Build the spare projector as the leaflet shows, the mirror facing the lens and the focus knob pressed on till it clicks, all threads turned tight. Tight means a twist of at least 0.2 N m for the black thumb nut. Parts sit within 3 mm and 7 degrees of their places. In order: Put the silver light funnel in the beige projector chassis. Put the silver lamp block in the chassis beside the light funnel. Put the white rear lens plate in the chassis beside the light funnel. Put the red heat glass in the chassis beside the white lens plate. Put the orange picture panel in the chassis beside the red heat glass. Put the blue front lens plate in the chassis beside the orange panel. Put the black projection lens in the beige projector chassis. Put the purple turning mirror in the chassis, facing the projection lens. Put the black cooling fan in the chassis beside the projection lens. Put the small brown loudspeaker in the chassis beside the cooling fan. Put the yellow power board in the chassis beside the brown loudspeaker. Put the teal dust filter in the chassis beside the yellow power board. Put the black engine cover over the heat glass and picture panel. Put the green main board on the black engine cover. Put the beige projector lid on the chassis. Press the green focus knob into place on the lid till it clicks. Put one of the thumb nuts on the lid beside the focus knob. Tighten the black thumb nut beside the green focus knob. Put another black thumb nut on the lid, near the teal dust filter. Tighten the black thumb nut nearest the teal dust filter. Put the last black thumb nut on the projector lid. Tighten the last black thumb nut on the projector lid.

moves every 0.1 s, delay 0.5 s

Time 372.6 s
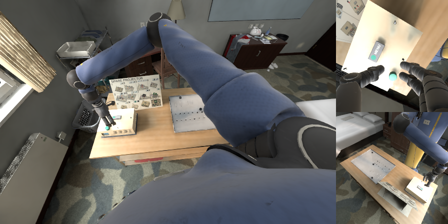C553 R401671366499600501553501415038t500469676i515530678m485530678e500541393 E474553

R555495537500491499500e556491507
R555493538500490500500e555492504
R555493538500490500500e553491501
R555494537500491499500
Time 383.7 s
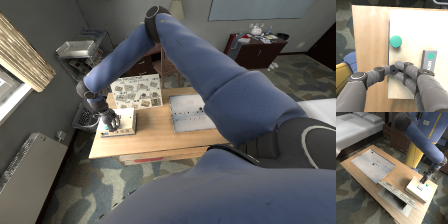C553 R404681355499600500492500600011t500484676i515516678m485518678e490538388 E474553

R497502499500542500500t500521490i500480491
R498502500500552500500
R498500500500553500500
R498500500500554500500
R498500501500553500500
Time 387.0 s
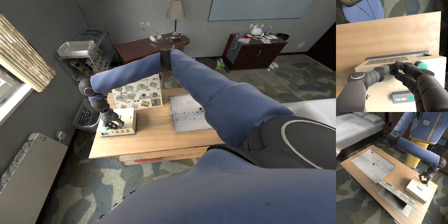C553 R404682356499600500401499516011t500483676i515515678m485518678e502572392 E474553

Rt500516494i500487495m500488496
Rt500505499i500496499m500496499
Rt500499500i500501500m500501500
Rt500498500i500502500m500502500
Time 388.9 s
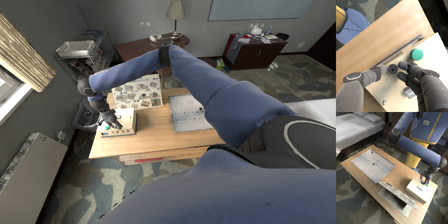C553 R404680356499600500409500542028t500474677i515525678m485525678e501568392 E474553

R500499499500449500500e494483499
R498499500500448500500
R499499500500449500500
R499499499500449500500e493482498
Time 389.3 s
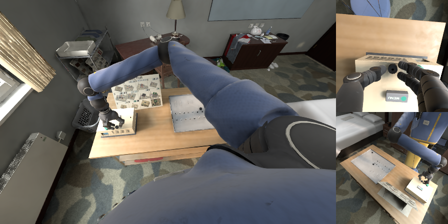C553 R404680356500600500405500470028t500474677i515525678m485525678e499561392 E474553

R499498499500449500500
R498498499500448500500
R499499498500448500500
R498499498500449500500e492480496
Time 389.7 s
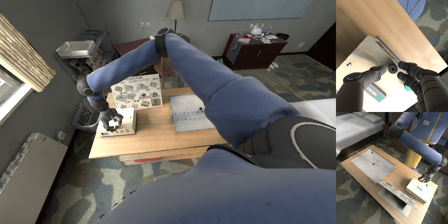C553 R404680357500600500442500419028t500474677i515525678m485525678e498555392 E474553

R499499498500449500500
R499499498500449500500
R499498498500448500500e490478493
R499498499500447501500
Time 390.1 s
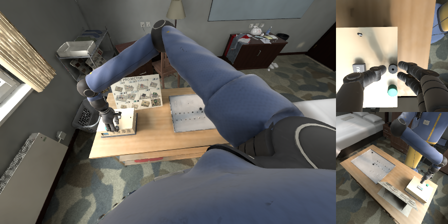C553 R403681357500600500521500402028t500474677i515525678m485525678e494546390 E474553

R499498498500446500500
R500499498500446500500e488479491
R500499497500446500500
R500499497500447500500
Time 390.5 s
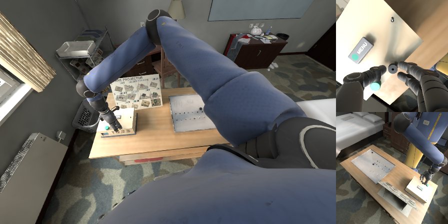C553 R403681356500600499582499442028t500474677i515525678m485525678e489537388 E474553

R500499498500447500500e487479488
R500498498500446500500
R501498499500446500500
R501499498500447500500
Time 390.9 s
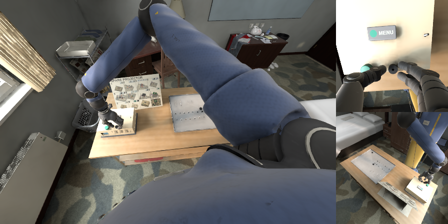C553 R403680356500600500599500516028t500474677i515525678m485525678e484527384 E474553

R501499499500447500500e485480484
R501499499500446500500
R501499499500447500500
R500502498500464500500
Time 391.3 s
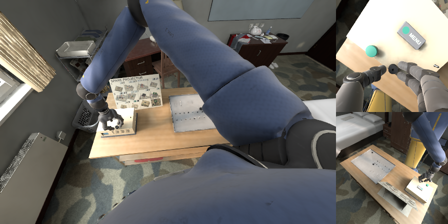C553 R403680356500600500567500575028t500474677i515525678m485525678e480519379 E474553

R500506499500485500500e498506501
R500505499e503513507
R500502500e503510506
Re500505502
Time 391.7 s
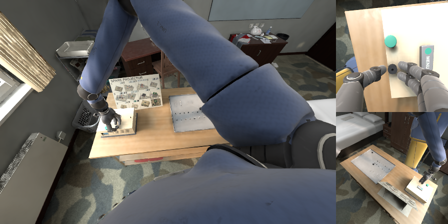C553 R404680356500600500486500599028t500474677i515525678m485525678e472508371 E474553

hold
Rt500503500i500499501m500499501
R500499498t500505500i500491501m500491501
R500498498500501500500t500505500
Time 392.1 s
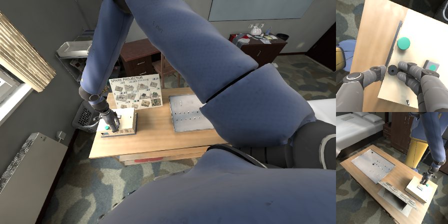C553 R404682356500600500464500593027t500474677i515524678m485524678e472509371 E474553

R500498498499517500500t500505500i500494500m500494500
R499498498499539500500t500503499i500498499m500498499
R499499498500552500500t500510496i500493497m500492496
R499499499500554500500t500517492i500488494m500486493
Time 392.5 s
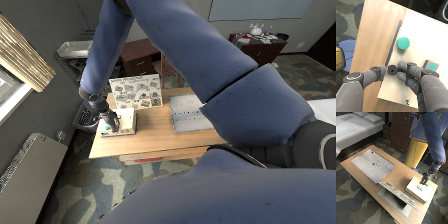C553 R404682356500600500464500593025t500475677i515523678m485524678e471510371 E474553

R499499499500554500500t500520491i500485494m500483493e514523515
R499498499500554500500t500521490i500485493m500483493
R499497499501554500500t500521490i500484493m500483493
R499498499500554500500
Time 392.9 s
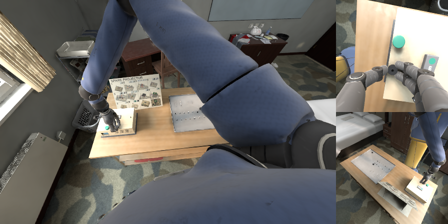C553 R404682356500600499489501599015t500479677i515517678m485518679e475513375 E474553

R499498499500555500500
R500497499500555500500e510524509
R500497499500554500500
R500497499500552500500
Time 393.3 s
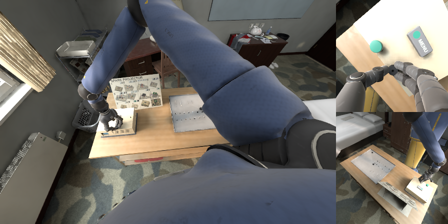C553 R403682356499600500569501572011t500482676i515515677m485516677e483524382 E474553

R500497499500552500500
R500497499500552500500e509522506
R500497499500552500500
R500497499500552500500
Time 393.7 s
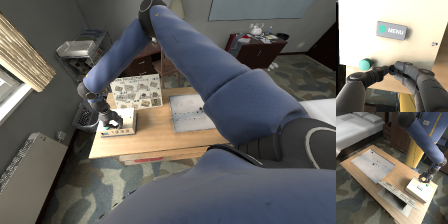C553 R403682356499600500600501502011t500482675i515514677m485516677e488534387 E474553

R500497499500552500500
R500497498500552500500
R500497498500551500500e505518503
R500497498500551500500
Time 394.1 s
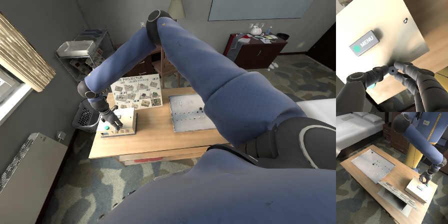C553 R403682356499600500574500433011t500482675i515515677m485516677e493544390 E474553

R500497498500552500500
R500497498500552500500e505519501
R500497498500552500500
R499497498500552500500e504517500
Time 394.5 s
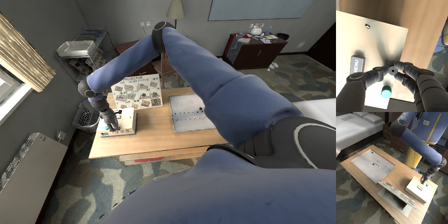C553 R404682356499600500508500400011t500482675i515515677m485516677e497553391 E474553

R500497498500552500500
R499497498500552500500
R499497498500551500500e504514500
R499497498500550500500
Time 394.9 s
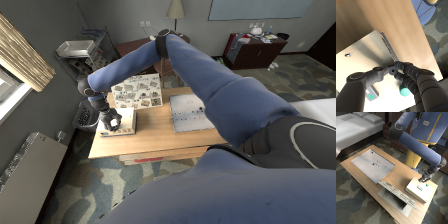C553 R404681356499600500446499416011t500482675i515515677m485516677e499558392 E474553

R499497498500549500500
R499497498500549500500
R499497499500542500500e502510499
R499497499500524500500
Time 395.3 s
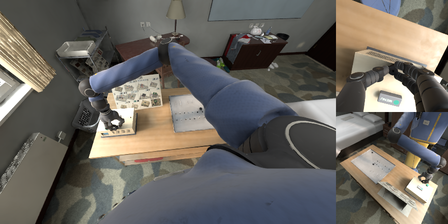C553 R404682356499600500401499484011t500482675i515515677m485516677e501568392 E474553

R499497499500508500500
hold
hold
Rt500513495i500491497m500489496
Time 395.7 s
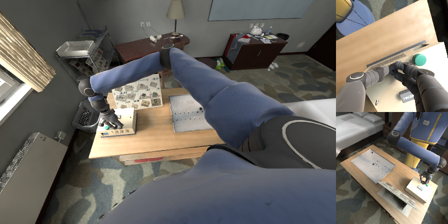C553 R404682355499600500414500552011t500482675i515515677m485516677e502573392 E474553

Rt500502499i500498499m500498499
Rt500499500i500501500m500501500
Rt500498500i500502500m500503500
Rt500497500i500504500m500504500
Rt500496500i500507500m500505500
Rt500495500i500508500m500505500
Rt500497500i500505500
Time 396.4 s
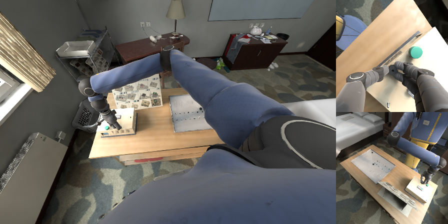C553 R404682356499600499422500563013t500480676i515515677m485517678e503574392 E474553

hold
hold
R500498498500496499500m500501500e497493500
R500496499501485499500i500501501e494479501
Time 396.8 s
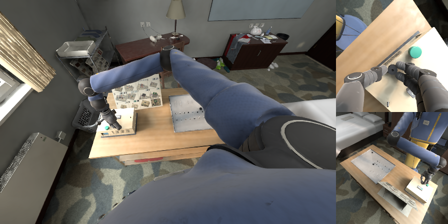C553 R404682356499600499422500563022t500476676i515520677m485521678e502573392 E474553

R500494499501472500500e498481502
R500495499500460500500e498487501
R501498500500452500500e499489501
R499499500500449500500
R499499500500449500500
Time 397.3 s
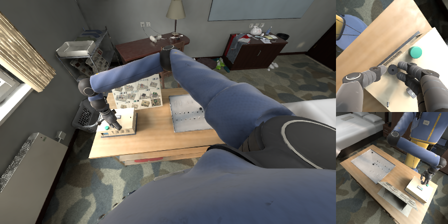C553 R404682356500600499421500561027t500474676i515524677m485524678e502572392 E474553

R499498500500449500500e496482500
R500499499500449500500
R499499499500449500500
R499498500500449500500
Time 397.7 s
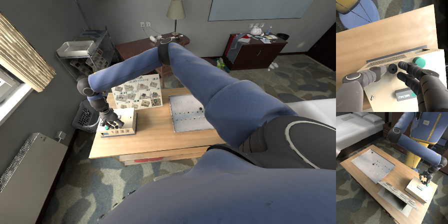C553 R404680356500600500400500504028t500474676i515525678m485524678e500564392 E474553

R499498500500448500500e493481498
R499499499500448500500
R498499498500449500500
R498500498501449500500e491481496
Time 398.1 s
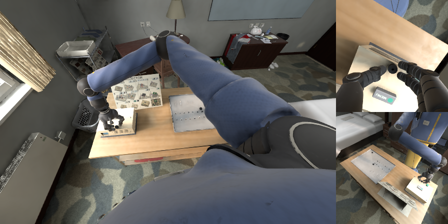C553 R404680356500600500424500435028t500474676i515525678m485524678e498556392 E474553

R499498499501449500500
R499498499500449500500
R499498498500448500500e492480495
R499498498500447500500
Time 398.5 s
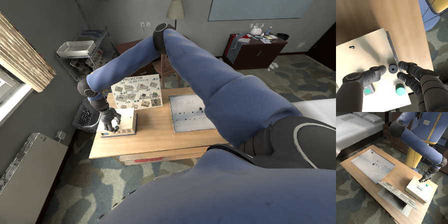C553 R404681357500600499488499401028t500474676i515525678m485524678e495550391 E474553

R499499498500447500500
R499499498500446500500e489479492
R500499498500446500500
R500498497500447500500
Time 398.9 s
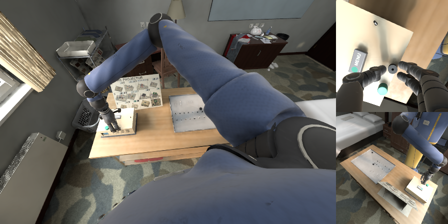C553 R403681356500600500550500413028t500474676i515525678m485524678e492542390 E474553

R500498497500447500500e487478489
R500499498500446500500
R499498499500446500500
R500499498500447500500e485481486
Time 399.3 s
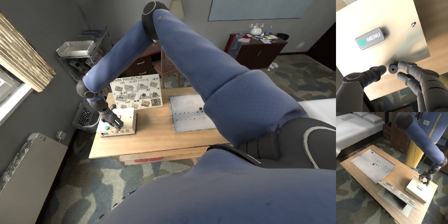C553 R403681356500600500596500473028t500474676i515525678m485524678e488533386 E474553

R501499498500447500500
R501499498500447500500
R501498498500446500500e484480483
R501499499500449500500
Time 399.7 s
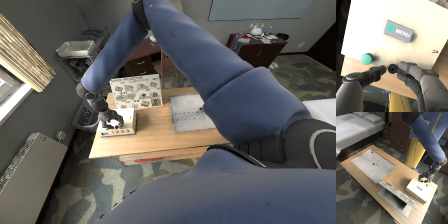C553 R403681356500600500588500548028t500474676i515525678m485524678e482523382 E474553

R500501499500457500500e492493492
R500503499500469500500
R500502500500483500500
hold
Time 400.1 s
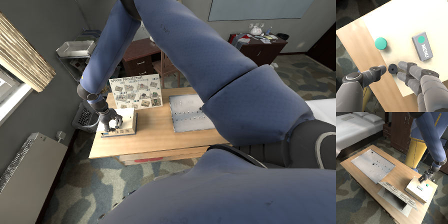C553 R404681356500600500520500598028t500474676i515525678m485524678e474511373 E474553

hold
Ri500498500
R500499498t500508501i500494500m500492501
Rt500510501m500490501
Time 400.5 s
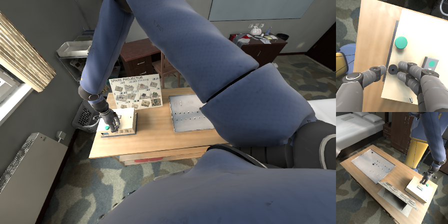C553 R404681356500600500469500595028t500474676i515525678m485524678e472509371 E474553

Rt500504500i500494499m500496500
Ri500494500m500498500
Rt500507497i500496498m500494497
Rt500516494i500491497m500488496
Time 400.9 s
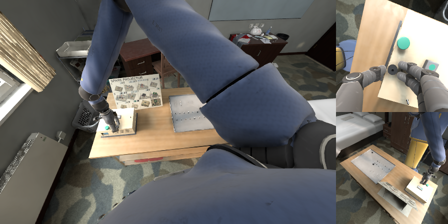C553 R404682356500600500464500593026t500475676i515523678m485523678e471508370 E474553

Rt500523491i500486494m500483494
Rt500518493i500489496m500487496
R499498499500514500500t500518492i500488495m500487495
R498498499500535500500t500519492i500487495m500486494
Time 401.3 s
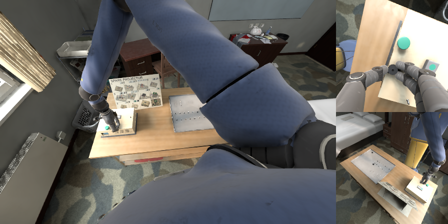C553 R404682356500600500464500593017t500479677i515518678m485519679e471508370 E474553

R498498499500549500500t500521490i500485494m500484493
R498498499500554500500t500521491i500486495m500484494
R499498500500555500500t500520491m500485494
R499498500500554500500e516523516
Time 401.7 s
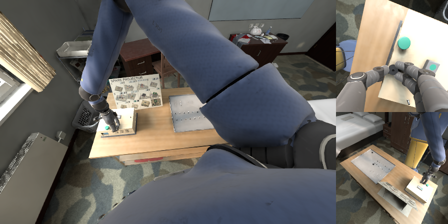C553 R404682356500600500465500594012t500482676i515517678m485517678e471509370 E474553

R499498500500554500500
R499498500501554500500t500519492i500488495m500486495
R499498500500555500500
R499498500500554500500e514524512
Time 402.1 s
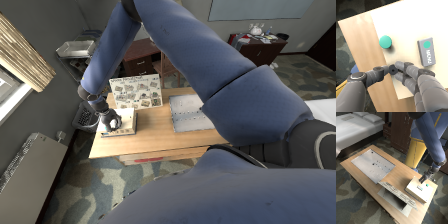C553 R404682355500600500533500594012t500482676i515516677m485516678e477516377 E474553

R500498500500554500500t500518492
R500498499501553500500
R500498499500552500500t500517493i500489496m500487495e511522508
R500498499500552500500
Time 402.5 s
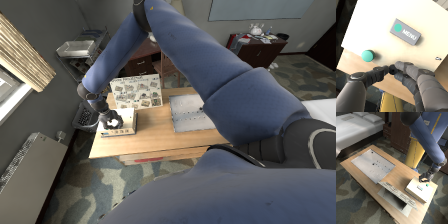C553 R403682356500600500594500534012t500482676i515516678m485516678e485529384 E474553

R500498499500552500500
R501498499500552500500
R501498499500552500500m500488495
R501498498500552500500
